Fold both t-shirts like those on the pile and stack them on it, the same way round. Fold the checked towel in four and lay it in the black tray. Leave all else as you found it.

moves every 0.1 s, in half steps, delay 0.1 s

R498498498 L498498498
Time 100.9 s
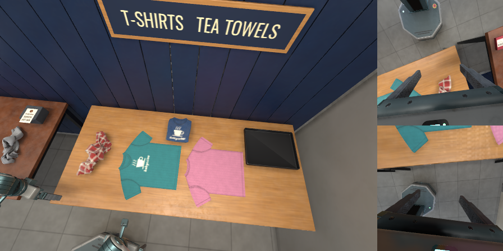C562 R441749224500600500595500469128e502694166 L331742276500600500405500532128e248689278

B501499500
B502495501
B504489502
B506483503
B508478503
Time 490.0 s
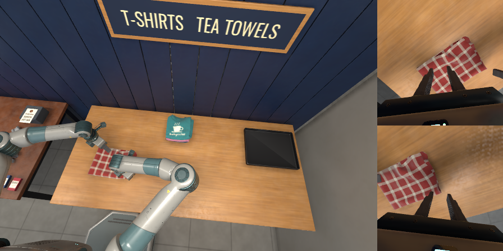C562 R417771307489599501575509435044e502680284 L374769345506600498579494439044e287695321

R486498499496544500500 L442498463506546494500
R486500499496544500500 L455500459504544494500
R484502501496544500500 L467502452504544496500
R482504503496544500500 L471504448504544496500
R480504503496544500500 L473506444504544498500
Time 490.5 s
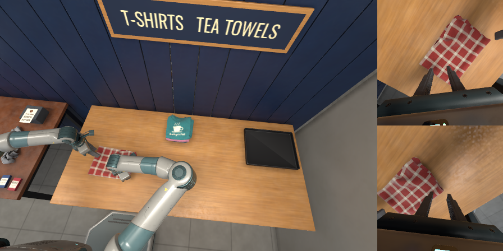C562 R415771307489599501554507416044e500680286 L364769339510600499558494419044e275696317

R478506503496544500500e481504517 L472508442504544498500
R478508503496544500500e481504517 L476510439504544498500
R480508503496544500500e477502517 L478512439504544498500
R480510503496544500500 L482512443504544496500
R482510503496544500500 L485514449504544496500e475508487
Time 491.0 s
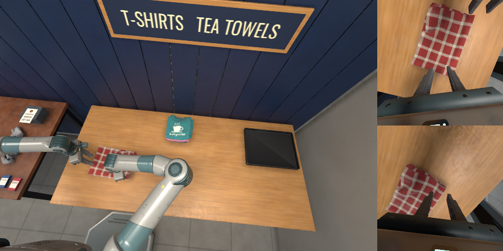C562 R411773308490599501525504403044e496681289 L359771327512599500530496405044e267698314

R484512503496544500500 L487514455504542496500e479504489
R486512503496542500500 L490516461504542498500
R486516501500532502500 L494518468506534498500
R488518501504520502500 L496522474508524500500
R490524499508510500500 L499528478510516499500
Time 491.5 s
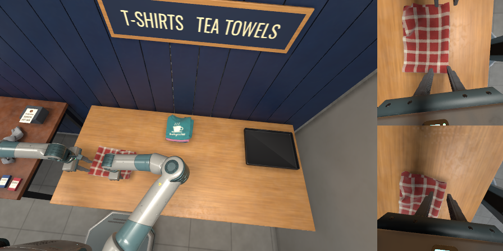C562 R407776309490599502494501400044e493683292 L356775318514599499499500400044e263700311

R494526498510506499500 L499534482512512499500
R494532498512506497500 L501538484512512499500
R496532498510506499500 L501538488512512499500
R496524498 L504528492
R498512498504502500500
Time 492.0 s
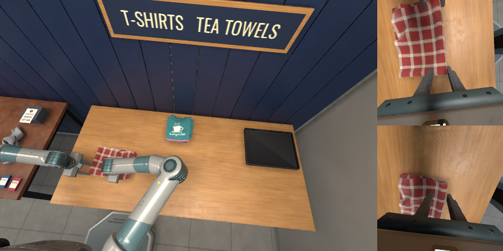C562 R405782309491599509489508401044e491688294 L356782315514599506490507401044e263705311

hold
hold
R500498498
hold
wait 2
R502498500
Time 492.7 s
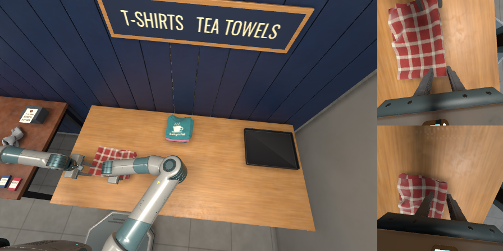C562 R405783309491599510489509401044e491688294 L357783315515599507489508401044e263705311

hold
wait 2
R502506494 L502506496500500500503
R502514492500500500503 L502514496
R503522490 L502520496
R502524492e500512502 L502522496
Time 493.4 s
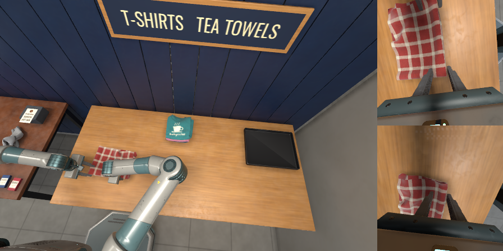C562 R406784309491599510489509401047e491689294 L357784315515599507489508401047e263706311

R502524494 L502524496
R500526496 L502528496
R500528498 L500528498
R500528498 L500528498
R500524498 L500524498
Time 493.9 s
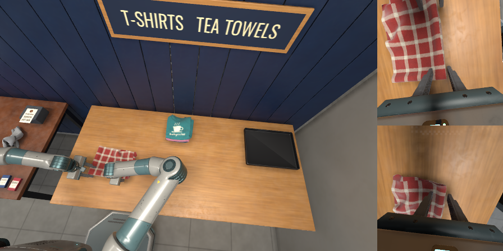C562 R406790308491599510489509401047e491693294 L357790314514599507489508401047e264710311

R500518498 L500518498
hold
hold
hold
hold
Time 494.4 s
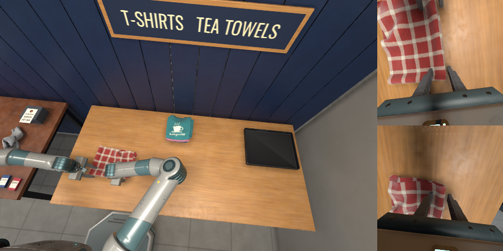C562 R406792308491599510489509401047e491694294 L357793314515599507489508401047e264712310

R502506500 L500504500
R502506502502500500495 L500504502500500500495
R502506504 L500504506
R503504510502500500491 L500502508502500500494
R503504512 L501502510
R503504512502500500492 L501502512502500500490
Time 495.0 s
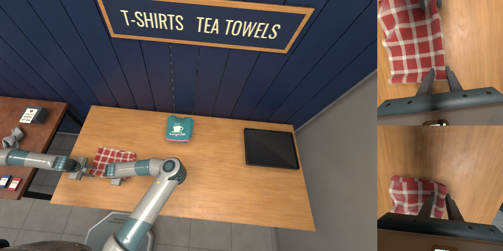C562 R406792309491599510489509401035e491694294 L357793315515599506489508401037e264712311

R501504512 L501502512502500500490
R502504508500500500495 L501502510500500500496
R502504508 L500502508
R502504508500500500490 L500502508500500500490
R502504508500500500490 L500502508
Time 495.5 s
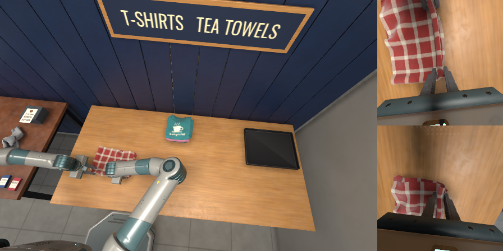C562 R406792311491599510489509401018e490694294 L357793317515599507489509401017e264711311

R502506506
hold
hold
R502506500500500500494 L498502502500500500496
hold
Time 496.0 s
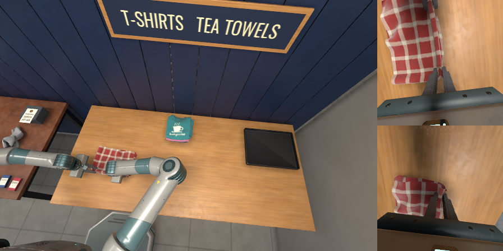C562 R406792312491599510489509401015e490694294 L358793318515599507488509401014e264711311

R504506502500500500492 L498502502500500500493
R504506502500500500492 L498504500500498500493
R504506502500502500493 L498504500
R504506500498502500493
R502506500498500500494
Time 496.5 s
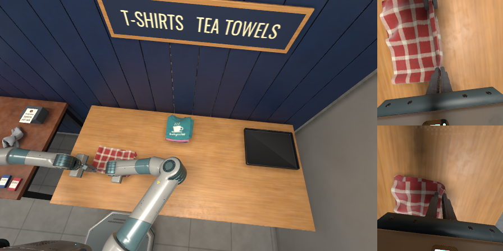C562 R406792312490599511489510401013e491694294 L358792318515599507489509401006e264711311

L498504498500500502490
Le506494504
L498504498
hold
hold
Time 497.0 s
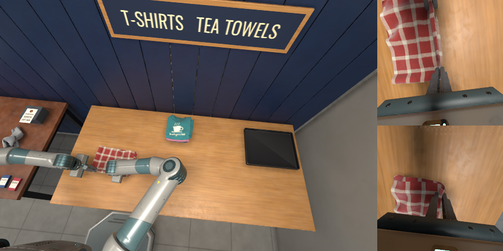C562 R406792312490599510489509401013e491694294 L358792318515599507489509401005e264710311

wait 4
R504496500502502500500 L498492498500500500500
R504482500 L498480500
R504468502 L498466502502502500500
R502456504504502498500e498466500 L500454502
R501444510506498498500 L500444506506500500500
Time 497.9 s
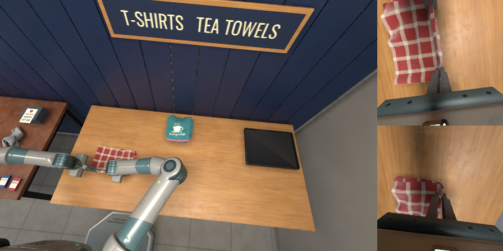C562 R406789313490599511488510401012e492692294 L357789319515599508489509401005e264708311

R499438518508496498500 L499438512508496500500
R498430530508494500500 L499430522510494499500
R498422540508492500500 L500422530510492499500
R499414552510492499500e502444492 L498414540510492501500
R500410558510492499500e498444492 L497410544510492501500
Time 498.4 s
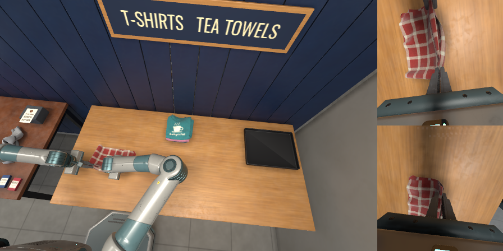C562 R406778317491598515491514401012e492684293 L357778322516598513491514401005e263702311

R498408562510492499500e496442492 L497408548510492499500
R496406566512492499500e496448492 L495408548510492499500
R496408564512492499500e490452495 L495410546510492499500
R494412562512492499500e492458494 L495412542510492499500
R494418559510490499500e490462497 L494416540510490499500
